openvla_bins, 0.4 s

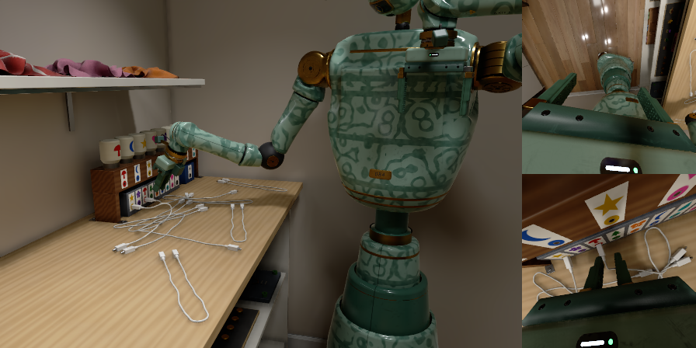R -338 43 1329, -47 80 37, 37 -20 91, 21. L 355 -137 837, 0 97 22, -83 -13 54, 110. Base. Camera 412, 0 -97 -22

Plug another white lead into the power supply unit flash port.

149 121 147 127 185 141 48 128 128 128 128 128 128 255 128 128 128
